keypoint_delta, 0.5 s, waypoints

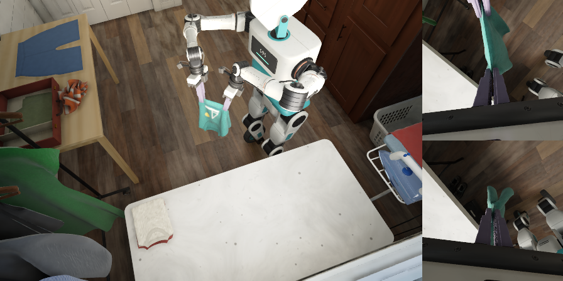R -124 1078 895, 5 98 -21, 44 17 88, 6. L -4 1079 834, -28 96 -5, 44 17 88, 5. Base. Camera 2115, -6 86 51, 100 7 0

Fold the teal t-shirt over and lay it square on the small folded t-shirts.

R500500500498499495502501503 L499500500500499496504501504 B552494354
